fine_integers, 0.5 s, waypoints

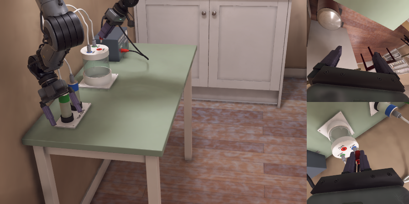R 245 -212 1040, 46 42 -78, -27 91 32, 16. L -38 233 929, -62 7 -78, -58 -72 39, 94. Base. Camera -1162 962 1678, 61 -64 -48, -74 -67 -5
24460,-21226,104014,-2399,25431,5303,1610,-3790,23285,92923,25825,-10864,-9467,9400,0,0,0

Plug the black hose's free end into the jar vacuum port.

29879,-23678,102946,-6058,24598,1921,0,-3760,23303,92919,25828,-10865,-9468,9400,0,-1,-1
